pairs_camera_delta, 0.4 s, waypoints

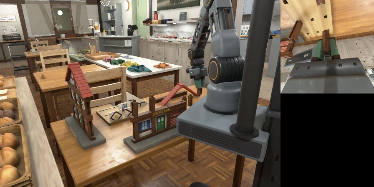R 348 -44 1147, 17 98 12, 84 -21 49, 20. Base. Camera 521, -4 -94 -33

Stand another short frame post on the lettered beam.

position x=-47 y=-45 z=-40 rotation rx=-0.8 ry=-12.8 rz=-4.6 grip=-20 | base forward=+0 left=+0 turn_left=+0.0
